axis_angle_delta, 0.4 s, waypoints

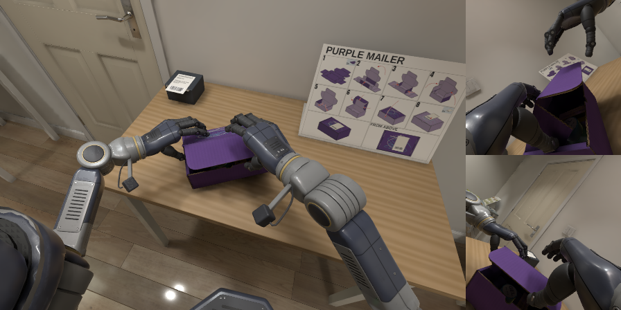R 434 69 989, 46 49 -74, 51 54 67, 80, tips 15 0 124, 21 95 126, 4 94 125, -13 95 122, -27 95 107. L 484 204 905, 46 -53 -71, -49 52 -70, 77, tips 14 -1 125, 21 -94 125, 4 -93 125, -13 -91 122, -27 -92 108. Base. Head 12 52. Camera 104 15 1385, 60 13 -79, 21 -98 0

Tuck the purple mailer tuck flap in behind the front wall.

right position: 0.0 0.1 0.0; gripper: 8.0; thumb: 0.0 0.0 0.0; index: 0.0 0.0 0.0; middle: 0.0 0.0 0.0; ring: 0.0 0.0 0.0; little: 0.0 0.0 0.0
left position: 0.2 -0.2 -0.3; rotation: -0.48 0.84 0.25 0.2; gripper: 6.7; thumb: 0.1 0.0 0.1; index: 0.0 1.2 0.0; middle: 0.0 1.1 0.0; ring: 0.0 1.1 0.0; little: 0.0 0.9 0.1
base: 0.0 0.0 0.0
